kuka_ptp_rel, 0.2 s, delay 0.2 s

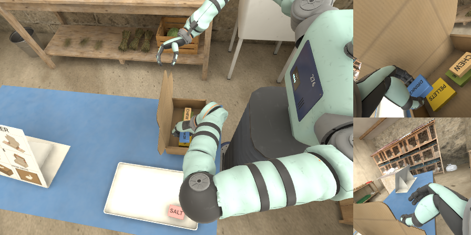R joints 70 79 -83 113 132 4 28, 512 -154 1065, 5 91 -41, 100 -7 -3, 35, tips 12 15 105, 18 63 105, 3 63 106. L joints 86 41 -101 121 64 -93 143, 418 72 908, 0 0 -100, -100 -5 0, 35, tips 13 -15 104, 17 -63 105, 4 -63 105. Torso joints 299. Base. Camera 357 384 1616, 13 -47 -87, -99 -14 -7

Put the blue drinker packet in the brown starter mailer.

R: PTP_REL {A1 0.11, A2 -0.01, A3 -0.12, A4 0.01, A5 0.02, A6 0.05, A7 -0.02}
L: PTP_REL {A1 -3.32, A2 -3.97, A3 -0.92, A4 -5.16, A5 -3.42, A6 1.24, A7 -0.24}
L: GRIP(20.2)
